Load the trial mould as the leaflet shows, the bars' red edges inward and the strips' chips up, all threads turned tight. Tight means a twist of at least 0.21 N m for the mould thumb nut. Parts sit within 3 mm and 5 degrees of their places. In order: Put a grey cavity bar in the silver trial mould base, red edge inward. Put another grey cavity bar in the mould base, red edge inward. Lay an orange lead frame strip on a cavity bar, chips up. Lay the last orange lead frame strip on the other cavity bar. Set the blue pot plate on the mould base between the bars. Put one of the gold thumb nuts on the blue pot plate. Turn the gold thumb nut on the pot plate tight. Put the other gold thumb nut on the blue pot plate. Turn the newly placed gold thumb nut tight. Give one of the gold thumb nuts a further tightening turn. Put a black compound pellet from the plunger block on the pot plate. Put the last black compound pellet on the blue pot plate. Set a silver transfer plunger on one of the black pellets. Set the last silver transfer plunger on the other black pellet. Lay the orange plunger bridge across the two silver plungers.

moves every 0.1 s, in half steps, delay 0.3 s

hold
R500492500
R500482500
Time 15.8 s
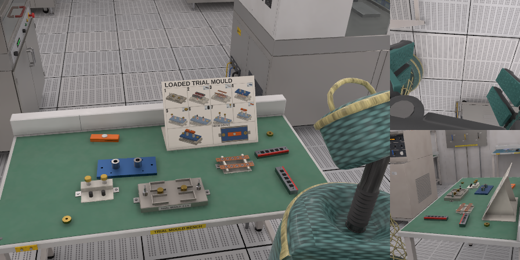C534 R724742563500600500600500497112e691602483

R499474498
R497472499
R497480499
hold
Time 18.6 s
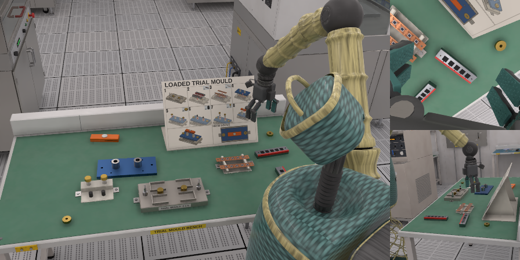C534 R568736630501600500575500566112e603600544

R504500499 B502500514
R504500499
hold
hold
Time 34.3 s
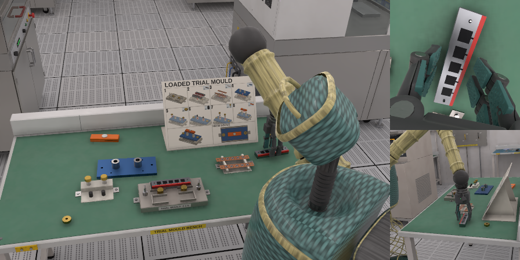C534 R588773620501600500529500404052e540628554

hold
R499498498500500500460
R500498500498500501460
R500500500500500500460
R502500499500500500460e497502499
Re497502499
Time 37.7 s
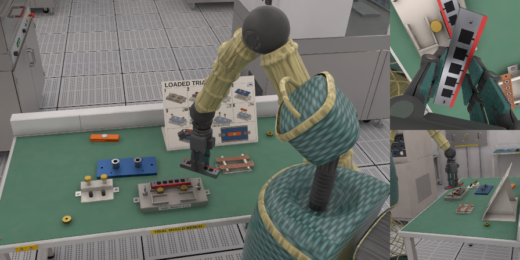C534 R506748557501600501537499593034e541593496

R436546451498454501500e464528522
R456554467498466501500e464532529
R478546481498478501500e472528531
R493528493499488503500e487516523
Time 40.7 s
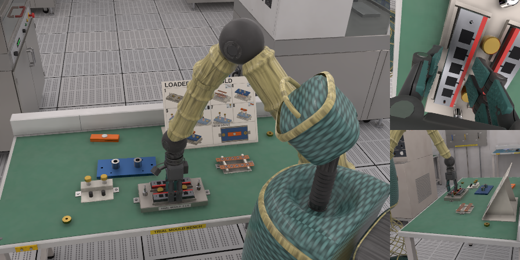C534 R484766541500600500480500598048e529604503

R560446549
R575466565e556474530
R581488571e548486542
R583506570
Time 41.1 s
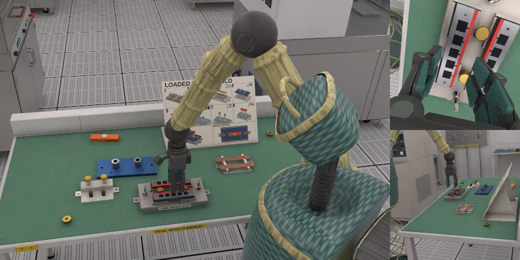C534 R488756544500600500480500598048e537597501

R584514571
R585516573
R585516573
R584516571
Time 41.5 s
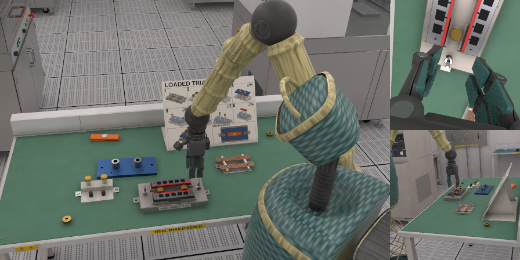C534 R505752558499600499480500598048e549593510

R584518571
R584522571503502498500e532514551
R581526571e529518553
R574534563e529524560
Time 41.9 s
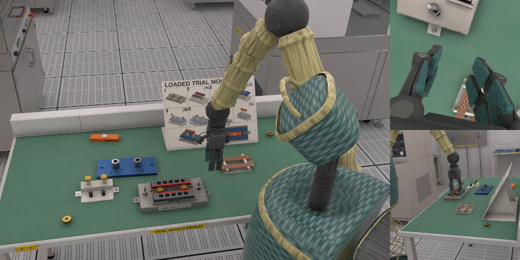C534 R524755574499600499480501598048e561594525

R566542555e524530561
R545546538e509532549
R521538520e496526534
R506520506
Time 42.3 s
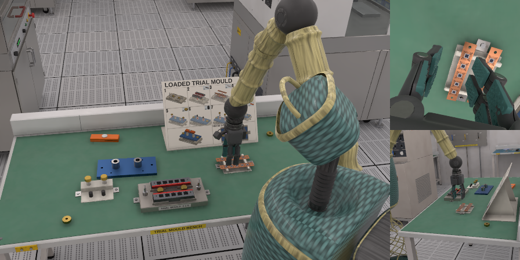C534 R541761588499600500481500598048e569598538

hold
hold
hold
R498508501500500500486
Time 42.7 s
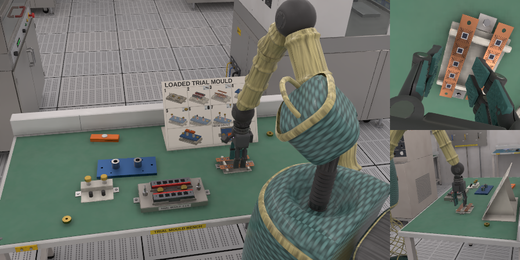C534 R548769593500600500481500598048e571603546

R499516503500498500500
R499518503
R500514500
R499510498
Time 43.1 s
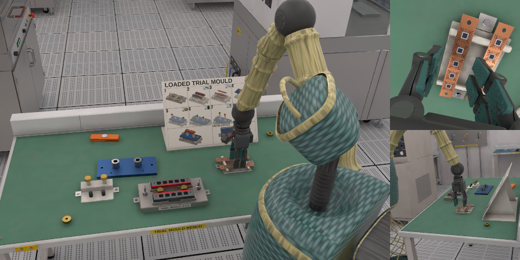C534 R548769593500600500481500598047e570603547

R499506498
hold
hold
hold
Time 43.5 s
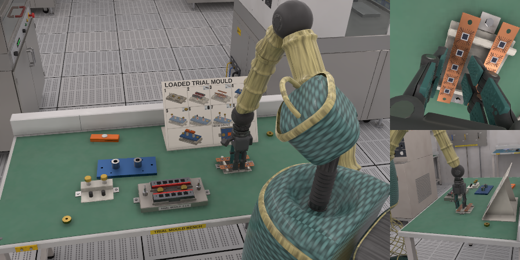C534 R548773594500600500480500598034e569606549

R500500500500500500485
R500500500
hold
hold
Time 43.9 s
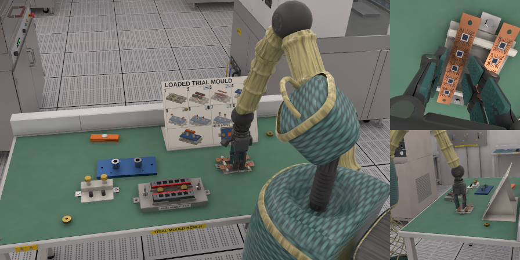C534 R548773594500600500480500598034e569606549

R499496498
R499486498
R498470497
R486448490
R469434482
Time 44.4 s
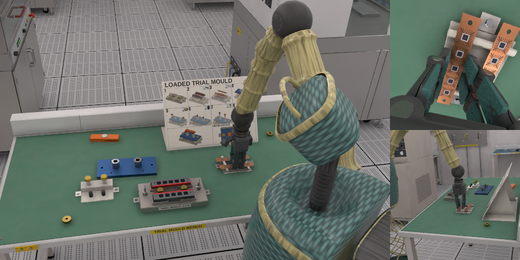C534 R548773594500600500480500598023e569606549

R443436469
R420448457
R406468450e443486437
R401482446
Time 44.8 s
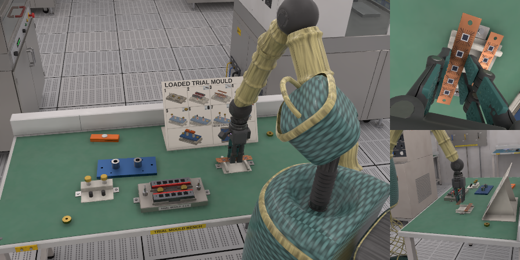C534 R543762591500600500480500598023e571600542

R400490444
R401494446
R401496446498500501500
R401496446
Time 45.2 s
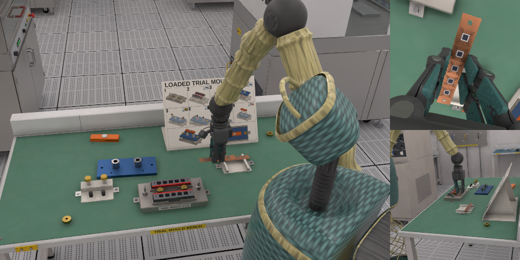C534 R523755581501600501480499598023e559596528

R400500444
R401504446e440518458
R407516452e439524464
R418528457
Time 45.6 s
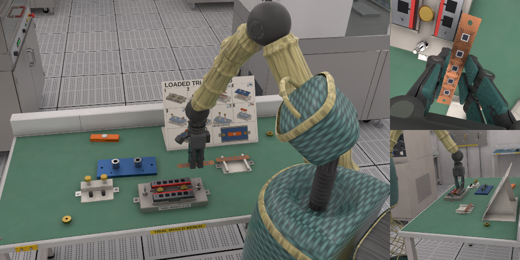C534 R502754569501600500480500598023e547597518

R445534469
R473534485
R492522496
hold
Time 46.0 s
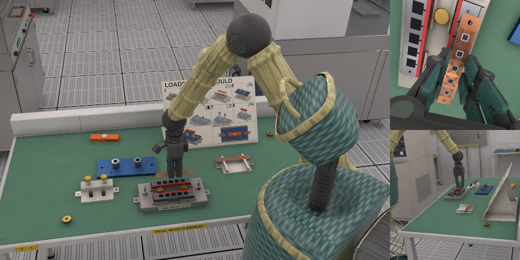C534 R483758559501600500480500598023e533603510

hold
hold
hold
hold
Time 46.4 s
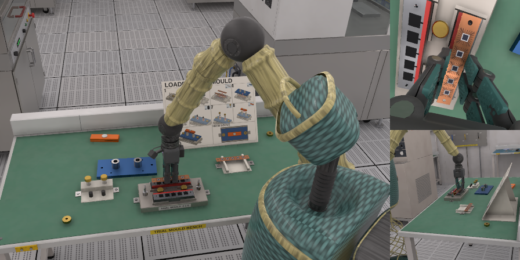C534 R481762558500600500480500598023e530606511

hold
R503500501
hold
R500500500
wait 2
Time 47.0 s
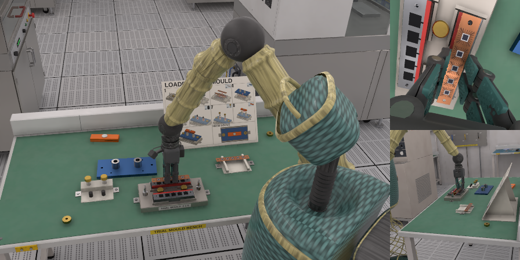C534 R481762558500600500480500598023e530606511

R501508502
R501514502
R501518502
R500514500
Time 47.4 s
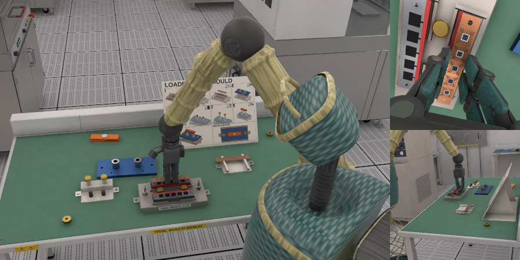C534 R481762559500600500480500598023e530606511

hold
R500502500
hold
hold
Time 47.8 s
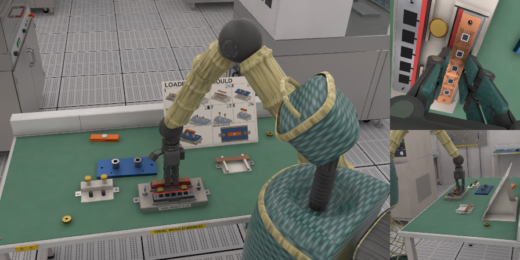C534 R481766559500600500480500598023e529608513

R500502500501500502512
hold
hold
hold
R500492500
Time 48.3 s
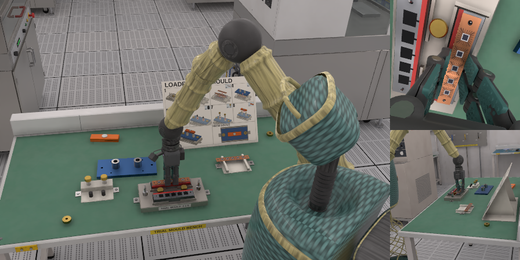C534 R481766559500600500480500598025e529608513

R500478500
R513464508
R533454524
R555458542
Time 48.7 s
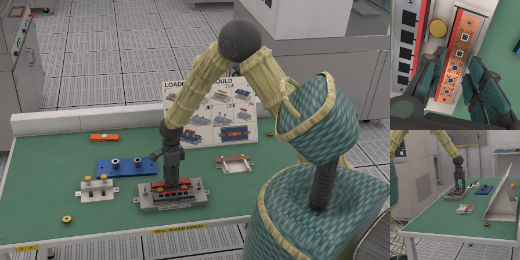C534 R481765559500600501480499598036e529607513

R575472558e553476532
R585490566e552486545
R589500568e552492552
R589506568e550496553
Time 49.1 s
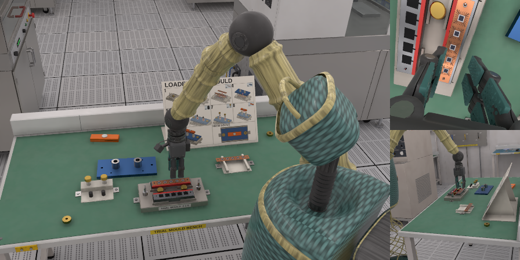C534 R488757564500600501480499598036e537602514

R591508567499502498500e549500554
R591508567e550502553
R589508568e551504550
R589510568e551506550
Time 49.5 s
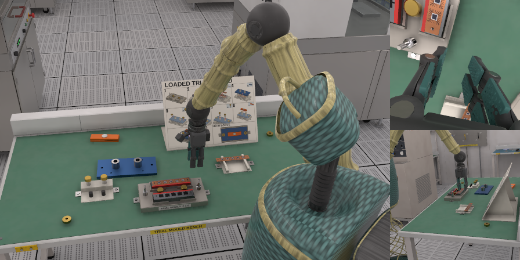C534 R507756578499600500480500598036e549599525

R589514568
R584522564
R578534558
R559540545
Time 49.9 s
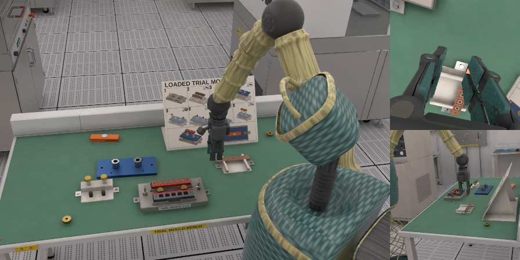C534 R526758592499600499481501598036e561600536

R534540525
R512528511
R502512503
hold
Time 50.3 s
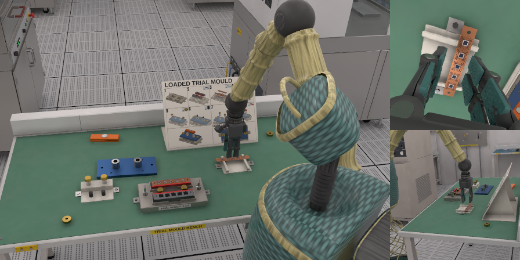C534 R543765604499600499481501598036e571605549

hold
hold
hold
hold
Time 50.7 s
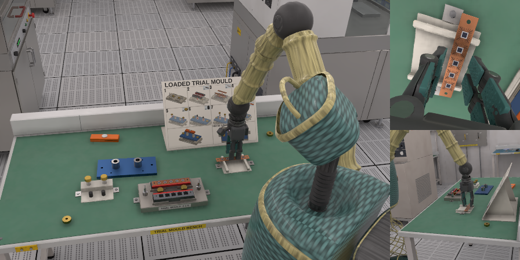C534 R545769606500600499481500598036e571607552

R498498497
hold
hold
hold
R500508500
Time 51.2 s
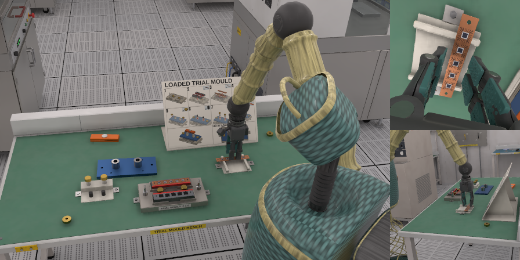C534 R544769606500600500481500598036e571607552

R499518503502498499500
R499518503
R498512501
R501508497
R502508499
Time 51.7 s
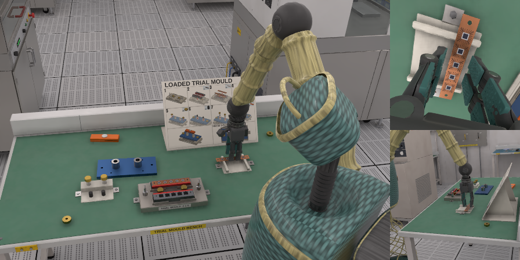C534 R544771606500600500480500598036e570608553

hold
hold
hold
hold
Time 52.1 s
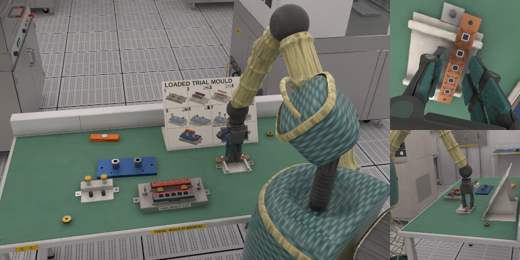C534 R544773606500600500480500598036e569610554

hold
R499500498500500500484
hold
hold
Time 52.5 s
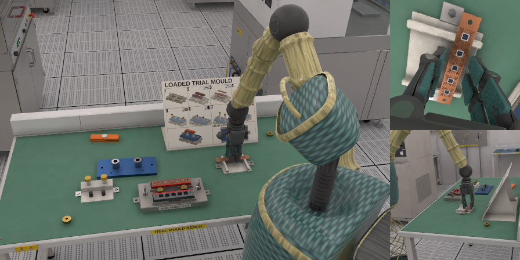C534 R544773606500600500480500598036e569610554

hold
R500498500
R500488500500500500495
R499472498
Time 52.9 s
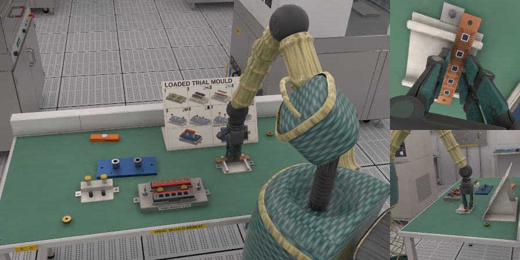C534 R544773606500600500480500598023e569610554

R493452490
R484438480e499462452
R465436463e486458440
R448444444e476462432
